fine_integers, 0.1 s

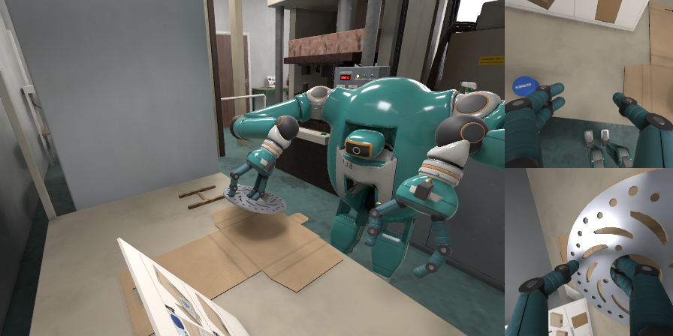R 536 -171 115, 66 -18 -73, -71 18 -68, 33, tips 0 -23 144, 12 27 147, -12 27 147. L 501 224 127, 50 -14 -86, -7 -99 11, 71, tips 0 44 145, 12 -44 147, -12 -44 147. Base. Camera 932 314 447, -63 -68 -37, -72 69 -3
53566,-17073,11469,-15751,20357,-8060,3291,0,-2291,14439,1152,2713,14734,-1151,2707,14735,50054,22384,12722,29057,-605,7884,7100,0,4440,14536,1151,-4370,14656,-1152,-4370,14656,0,0,0

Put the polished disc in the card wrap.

53261,-13284,11063,-15656,20583,-8068,1704,0,-1995,14437,1151,2014,14547,-1151,2000,14535,50022,22405,12847,29036,-608,7916,7148,0,4470,14537,1151,-4398,14690,-1152,-4398,14690,-2,-1,0
